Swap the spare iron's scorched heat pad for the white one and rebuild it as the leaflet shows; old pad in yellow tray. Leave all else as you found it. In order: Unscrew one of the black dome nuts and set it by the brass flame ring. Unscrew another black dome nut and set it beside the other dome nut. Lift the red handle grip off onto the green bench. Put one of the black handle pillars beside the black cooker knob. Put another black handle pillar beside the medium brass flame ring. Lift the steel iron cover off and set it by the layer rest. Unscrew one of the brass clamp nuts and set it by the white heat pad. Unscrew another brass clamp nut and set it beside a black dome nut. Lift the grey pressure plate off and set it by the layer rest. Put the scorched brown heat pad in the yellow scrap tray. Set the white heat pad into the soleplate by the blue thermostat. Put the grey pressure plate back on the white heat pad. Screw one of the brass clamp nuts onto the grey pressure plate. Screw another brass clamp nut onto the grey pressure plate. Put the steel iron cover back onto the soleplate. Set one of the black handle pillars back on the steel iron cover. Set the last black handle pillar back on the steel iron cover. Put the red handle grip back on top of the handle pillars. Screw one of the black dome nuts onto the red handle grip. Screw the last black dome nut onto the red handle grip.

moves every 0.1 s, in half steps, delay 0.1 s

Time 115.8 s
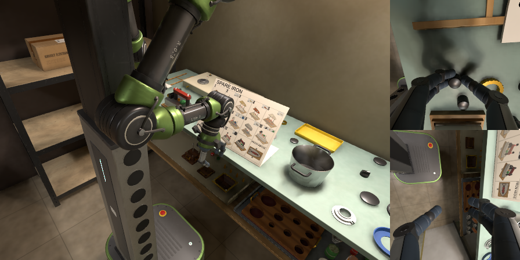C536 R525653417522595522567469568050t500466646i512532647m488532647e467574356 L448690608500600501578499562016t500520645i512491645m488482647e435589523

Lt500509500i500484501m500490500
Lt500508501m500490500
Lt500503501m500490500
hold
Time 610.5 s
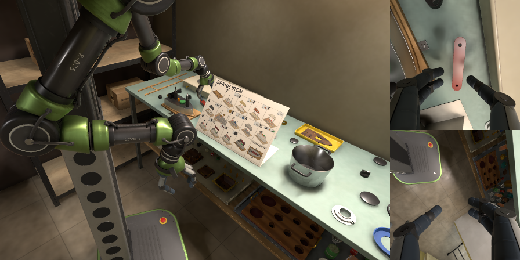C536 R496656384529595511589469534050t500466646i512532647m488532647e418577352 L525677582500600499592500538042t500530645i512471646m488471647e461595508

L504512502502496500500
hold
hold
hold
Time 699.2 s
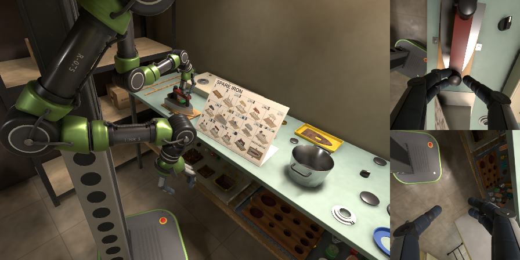C536 R496656383529595511589469534050t500466646i512532647m488532647e418577352 L496658560500600501568500573022t500524645i512486647m488483648e438601474

L500500500500528500500t500494498i500505498m500507497
L502500500500568500500t500489496i500508496m500512496
L502498500500602500500t500488496i500510496m500513496
L502498500500624500500m500511496
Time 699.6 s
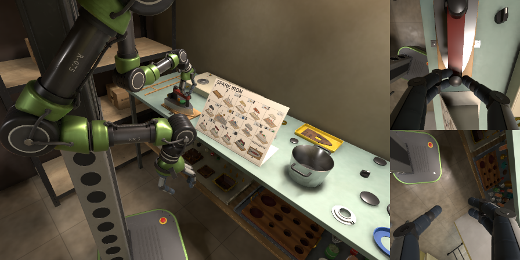C536 R496656383529595511589469534050t500466646i512532647m488532647e418577352 L496658560499600500587501549016t500520644i512488645m488486646e439601476

L502498500500632498500
L502498498498636498500
L502498498498638498500t500494499i500505499m500507498
L500498498498638500500
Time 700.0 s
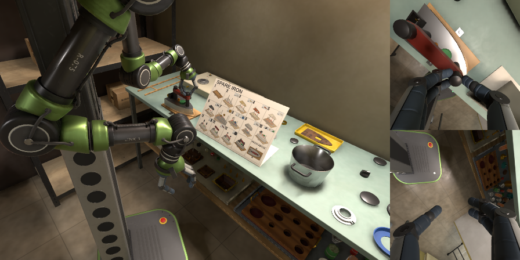C536 R496656384529595511589469534050t500466646i512532647m488532647e418577352 L496658560500600501598501481016t500520644i512488645m488486646e442601483

L500496496500616500500t500497499i500503499m500504499
L500498496498574500500t500499500i500501500m500501500
L500498496498512500500t500501499i500499499m500499499
L500498498500444500500m500500499
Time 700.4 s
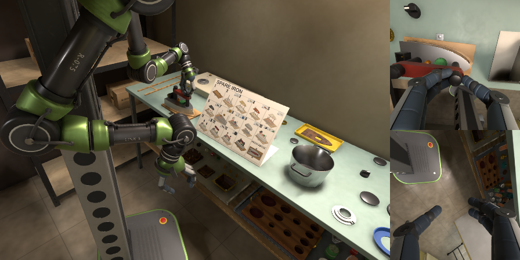C536 R496656384529595511589469534050t500466646i512532647m488532647e418577352 L496658560500600500570500428018t500521644i512486646m488484647e448600494

L500498498500396500500i500500499
L500498498500370500500
L500498498500362498500
L500498498502360498500
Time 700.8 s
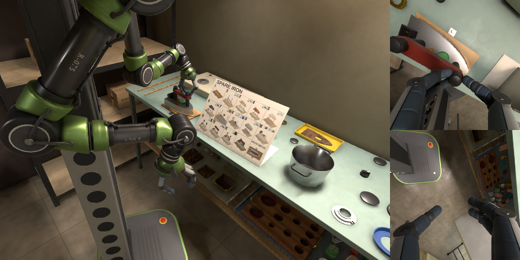C536 R496656383529595511589469534050t500466646i512532647m488532647e418577352 L496658560499600500599501487019t500521643i512486645m488484646e443601484

L500498498502362498500
L500498500502368498500
L502498500502384498500t500504502i500498501m500504500
L502498502504422498500t500504502
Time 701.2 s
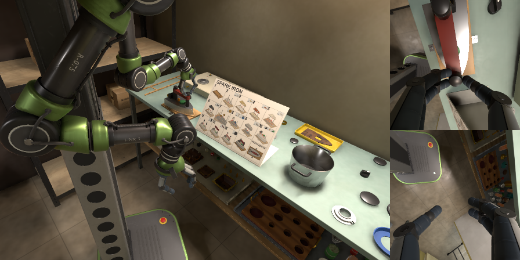C536 R496656383529595511589469534050t500466646i512532647m488532647e418577352 L496658560499600499579501561020t500522644i512486646m488484646e439601475

Lt500501501i500500501m500502499
Lt500493498i500505498m500505497
L500498502500508500500t500487496i500509497m500509496
L500498500500544500500t500488496i500509496m500510496
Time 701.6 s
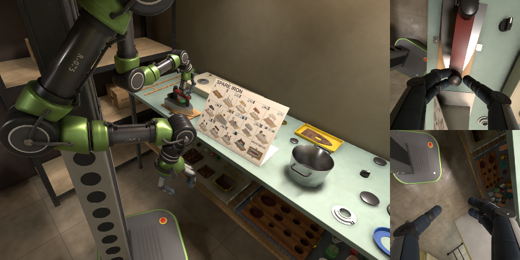C536 R496656383529595511589469534050t500466646i512532647m488532647e418577352 L496658560500600500568500574019t500521644i512486646m488484646e438601474

L502498500500582500500t500491497i500509497m500511496
L500498500500612500500t500495499i500507498m500508498
L502498500500628498500i500505499m500507498
L502498498500636498500
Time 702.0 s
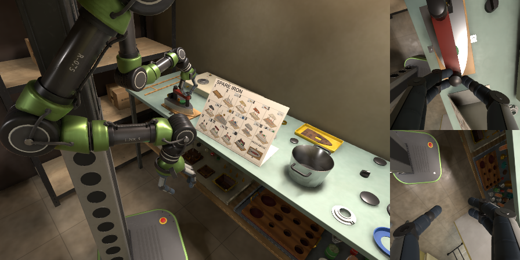C536 R496656383529595511589469534050t500466646i512532647m488532647e418577352 L496658560499600500597501524016t500520644i512487646m488486646e441601479

L502498498500638498500
L500498498500638498500
L500498498498634500500t500495499m500506498
L500498496498600500500t500498499i500502499m500502499
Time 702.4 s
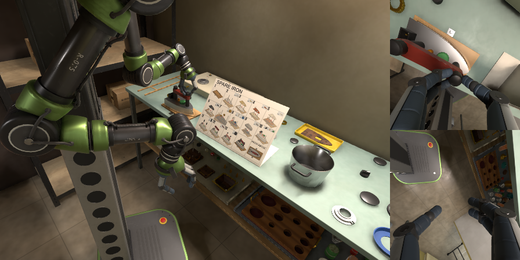C536 R496656384529595511589469534050t500466646i512532647m488532647e418577352 L496658560500600501583500445016t500520644i512487646m488486646e446601490

Lt500501500i500499500m500499500
L500498498500482500500t500502500i500498500m500498500
L500498498500422500500
L498498498500382500500
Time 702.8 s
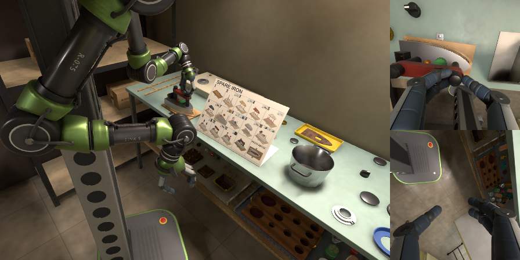C536 R496656384529595511589469534050t500466646i512532647m488532647e418577352 L496658560500600500575500434019t500521644i512485646m488484647e447600493

L498498498500366500500
L500498498500362500500
L500498500502362498500
L500498500502366498500t500499500
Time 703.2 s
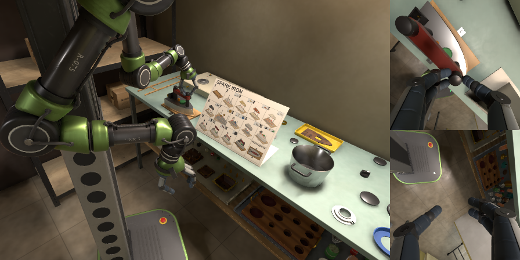C536 R496656383529595511589469534050t500466646i512532647m488532647e418577352 L496658560499600499599501517021t500522644i512485646m488484646e441601480

L500498500504372498500t500497500
L502498502504398498500t500503501i500499500m500505500
L502498502504440498500
Lt500502501m500501500
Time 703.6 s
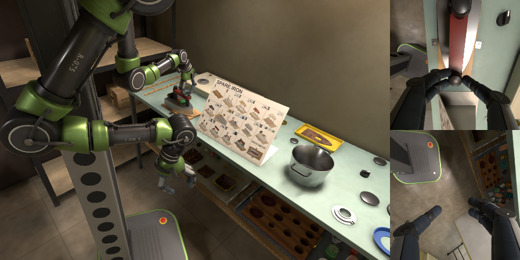C536 R496656383529595511589469534050t500466646i512532647m488532647e418577352 L496658560500600500569500572022t500523645i512484646m488484647e438601474

L500500500500496500500t500495499i500503499m500503498
L500500500500522500500t500489497i500507498m500507497
L500500500500560500500t500486495i500511496m500511495
L500500500500596500500t500490496i500509497m500510496
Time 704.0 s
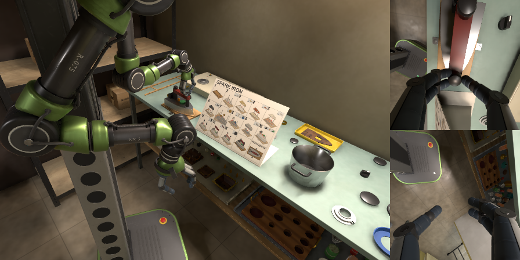C536 R496656383529595511589469534050t500466646i512532647m488532647e418577352 L496658560500600500576500565016t500519644i512487645m488485646e438601475

L502498500500620500500t500493498i500506498m500507497
L502498498500632500500t500492498m500508498
L500498498500636498500i500506498
L500498498500638498500t500493498i500505499m500506498
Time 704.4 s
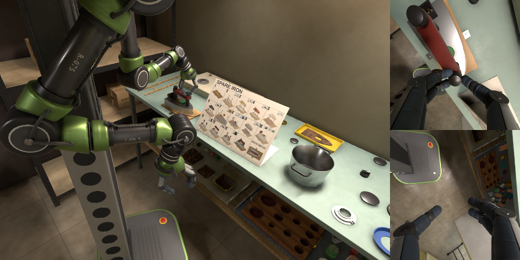C536 R496656383529595511589469534050t500466646i512532647m488532647e418577352 L496658560499600501600501495016t500519644i512487645m488486646e442601482

L500498498498638498500
L500498498498624500500
L500498496498582500500
hold
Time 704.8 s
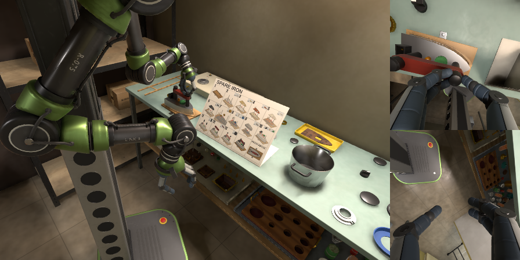C536 R496656384529595511589469534050t500466646i512532647m488532647e418577352 L496658560500600501571500430016t500519644i512487646m488485646e447600493

Li500506498m500507498
Lt500492497i500508497m500509497
Lt500490497i500509497m500510497
L498498498500500500500t500490496i500509496m500510496
hold
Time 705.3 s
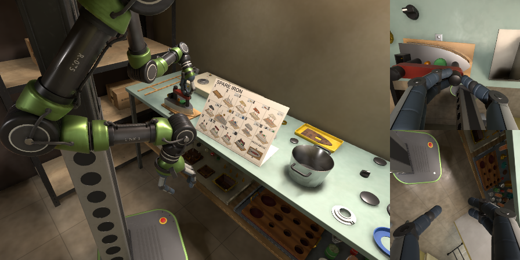C536 R496656384529595511589469534050t500466646i512532647m488532647e418577352 L496658560500600500568500426015t500519644i512487646m488486646e448600494

hold
Lt500491497i500508497m500509497
L500498498500494500500t500496499i500504499m500504499
L500498498500454500500t500501500i500499500m500499500
L500498500500410500500t500502500i500498500m500498500
L500498500500378500500i500498500
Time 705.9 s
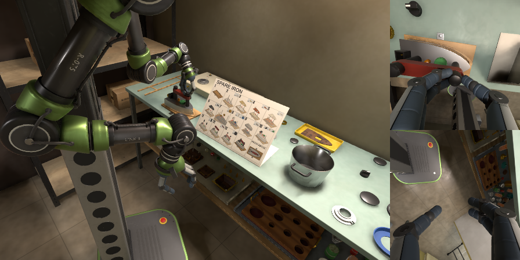C536 R496656384529595511589469534050t500466646i512532647m488532647e418577352 L496658560500600500577500437017t500520644i512486646m488484647e447600493

L500498498500366500500
L500498498502362498500
L500498500502362498500
L500498502502368498500
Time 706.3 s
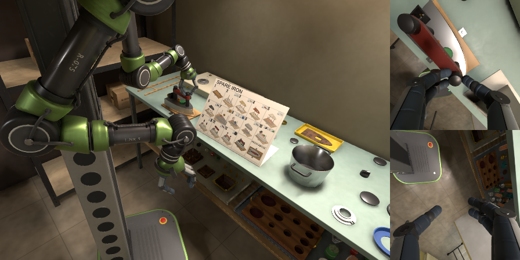C536 R496656383529595511589469534050t500466646i512532647m488532647e418577352 L496658560499600499598501522020t500521644i512485646m488483647e441601479

L502498502502376498500t500503501i500500501m500501500
L502498502504408498500i500499501m500505500
L502498500504448498500m500502500
L502498500502482500500t500496499i500502499m500504499
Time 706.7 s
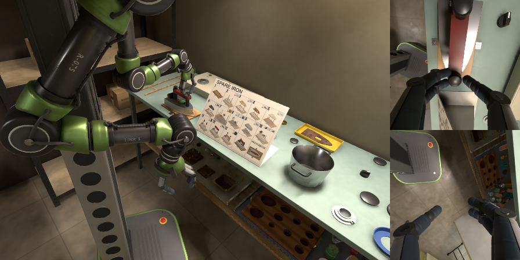C536 R496656383529595511589469534050t500466646i512532647m488532647e418577352 L496658560500600500569500573023t500524645i512484647m488482647e438601474

L502500500500498500500t500490497i500507497m500508496
L502500500500530500500t500486495i500510496m500512495
L500500500500568500500
L500498500500602500500t500490497i500509497m500511496
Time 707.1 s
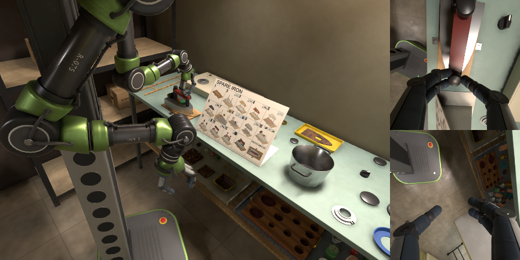C536 R496656383529595511589469534050t500466646i512532647m488532647e418577352 L496658560499600500578500562016t500519644i512487645m488484646e438601475

L502498500500622500500t500494499i500505499m500508498
L502498498500634498500t500493498i500506498
L500498498500638498500t500491497i500507498m500509497
L500498498498638498500t500492498i500507498m500508497
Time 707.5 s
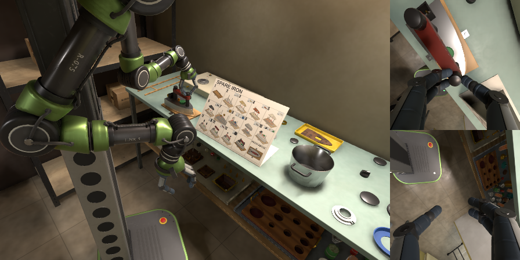C536 R496656383529595511589469534050t500466646i512532647m488532647e418577352 L496658560499600501600501491016t500519644i512487646m488485647e443601483

L500498498498636500500t500494498i500505498m500507497
L500498498498616500500t500497499i500503499m500504499
L500498498498574500500t500499500i500500499m500501500
L500498498498512500500t500501500i500498500m500499500
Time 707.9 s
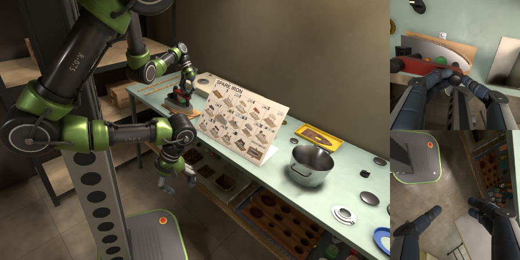C536 R496656384529595511589469534050t500466646i512532647m488532647e418577352 L496658560500600501573500432017t500519644i512487646m488484647e447600492

L498498498500444500500t500502500m500498500
L498500498500396500500
L500498498500370500500
L500498500500364500500
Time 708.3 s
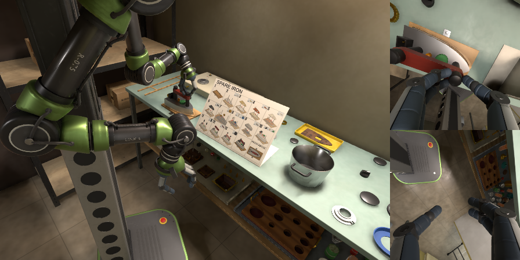C536 R496656383529595511589469534050t500466646i512532647m488532647e418577352 L496658560499600500595501468021t500522645i512485646m488482647e444601487

L500498500502362498500
L500498500502364498500
L500498500504370498500t500498500i500496500m500497500
L502498502504386498500t500502501i500503501m500506500
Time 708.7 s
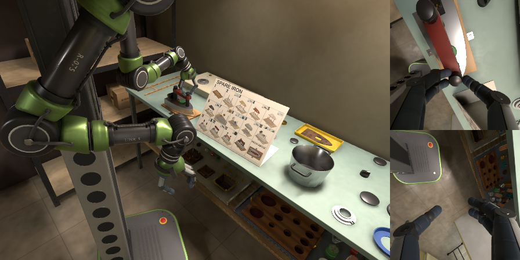C536 R496656383529595511589469534050t500466646i512532647m488532647e418577352 L496658560499600499592501539021t500522644i512485646m488482647e440601478

L502498502504424498500i500499501m500506500
Li500499501m500506500
L502498500500490500500t500497499i500501499m500503498
L502500500500508500500t500491497i500506497m500507496
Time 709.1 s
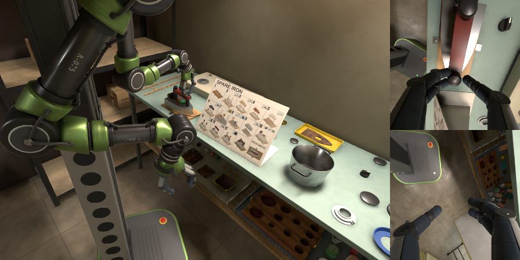C536 R496656383529595511589469534050t500466646i512532647m488532647e418577352 L496658560500600501568500574023t500523645i512484647m488483648e438601474

L502500500500544500500t500486495i500510496m500511495
L500500500500582500500i500509497m500512496
L500498500500612500500t500491497m500510496
L500498500500628500500
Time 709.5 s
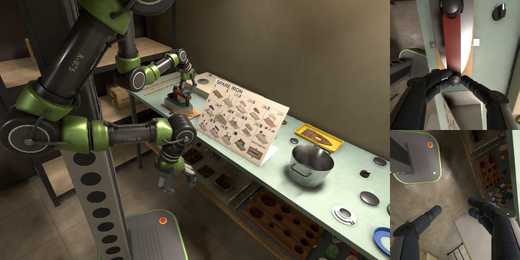C536 R496656383529595511589469534050t500466646i512532647m488532647e418577352 L496658560499600500590501543016t500519644i512487645m488485646e439601477

L500498500500636498500t500490496m500510496
L500498498500638498500t500490497
L500498498498638498500
L500498498498636500500t500491497i500506498m500508497
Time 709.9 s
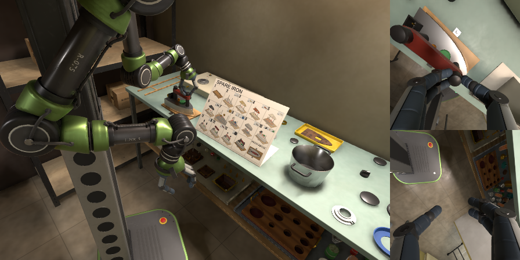C536 R496656383529595511589469534050t500466646i512532647m488532647e418577352 L496658560500600501593501464015t500519644i512487645m488485646e444601487

L500498498498602500500t500496499i500503499m500503499
Lt500501500i500499500m500499500
L498498498498484500500i500499500m500499500
L498498500498422500500i500499500
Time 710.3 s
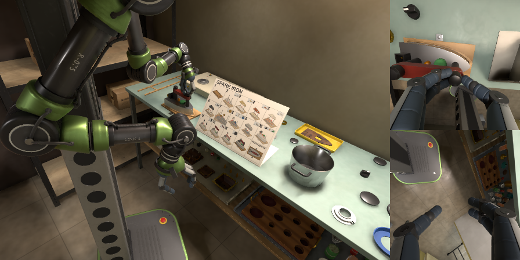C536 R496656384529595511589469534050t500466646i512532647m488532647e418577352 L496658560501600501569500428018t500520644i512486646m488484646e448600494

L498498500500382500500
L500498498500366500500
L500498498500364500500
L500498498500362500500
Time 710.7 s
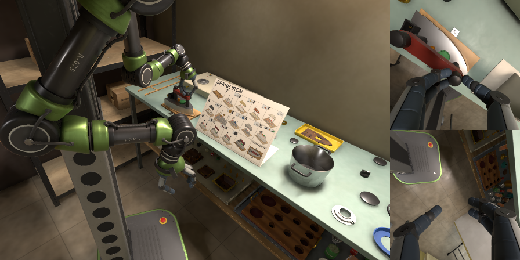C536 R496656383529595511589469534050t500466646i512532647m488532647e418577352 L496658560499600500599501487020t500521644i512485646m488483646e444601485

L500500500502368498500t500499499
L500500500502374498500
L502498500504400498500t500503501i500503501m500505500
L502498500502440498500t500504502i500498501m500499500
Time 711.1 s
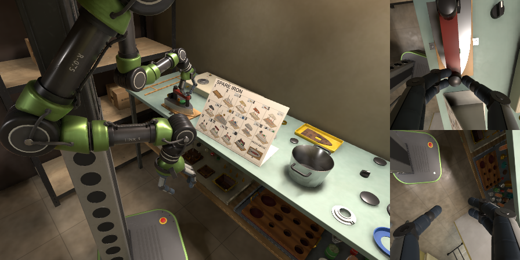C536 R496656383529595511589469534050t500466646i512532647m488532647e418577352 L496658560499600500575501566020t500521644i512485646m488483647e438601475

Lt500498500i500502499m500504498
L502500500500496500500t500491497i500506497m500508496
L502500500500522500500t500487496i500510496m500512496
L502498500500560500500
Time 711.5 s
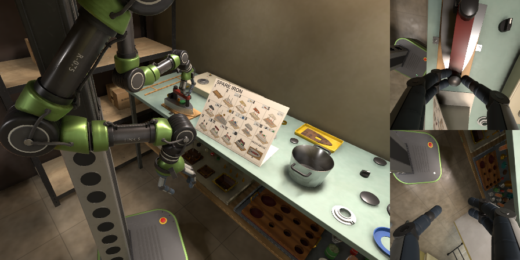C536 R496656383529595511589469534050t500466646i512532647m488532647e418577352 L496658560500600500570500572017t500518643i512486646m488483646e438601474

L500498498500596500500t500491497i500509497m500512496
L502498498500620500500
L502498498500632500500
L502498498500636498500t500490497
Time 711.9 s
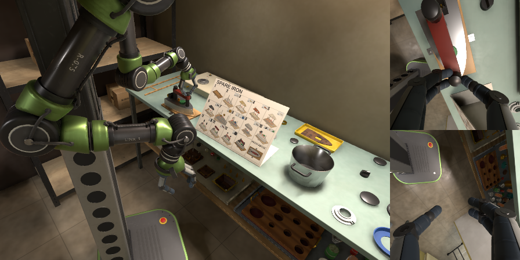C536 R496656384529595511589469534050t500466646i512532647m488532647e418577352 L496658560499600501599501516016t500519644i512487645m488484646e441601480

L500498498498638498500
L500498496498638498500
L500498496498624500500
L500498496498582500500
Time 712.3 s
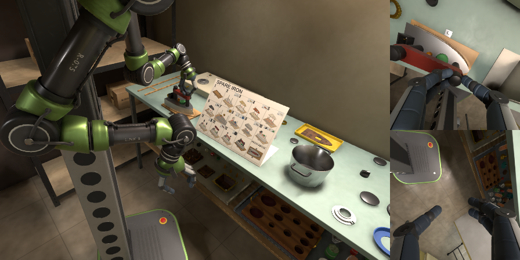C536 R496656384529595511589469534050t500466646i512532647m488532647e418577352 L496658560500600501585500447016t500519644i512487645m488485646e445601489

hold
hold
L498498496500502500500
hold
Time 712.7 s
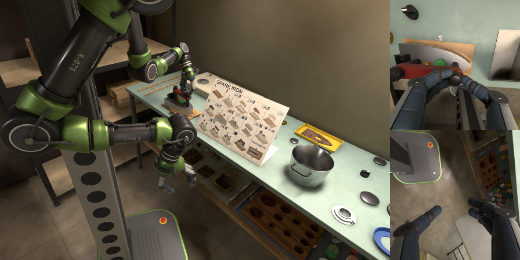C536 R496656384529595511589469534050t500466646i512532647m488532647e418577352 L496658560500600500568500426016t500519644i512487646m488484646e448600494

hold
L498498498t500491497m500510497
L498498498500492500500t500496499i500503499m500504499
L498498500500454500500t500501500i500499500m500499500
L498498500500410500500t500502500i500498500m500498500
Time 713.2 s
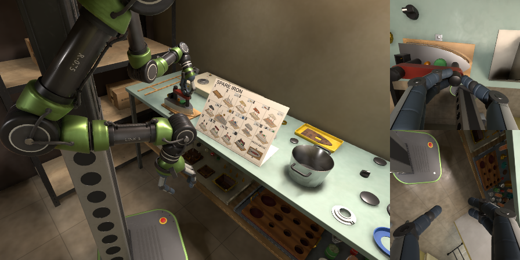C536 R496656384529595511589469534050t500466646i512532647m488532647e418577352 L496658560500600500570500428016t500519644i512487646m488484646e448600494

L498498500500378500500
L500498498502364500500
L500498500502362500500
L500498500502364500500t500499500
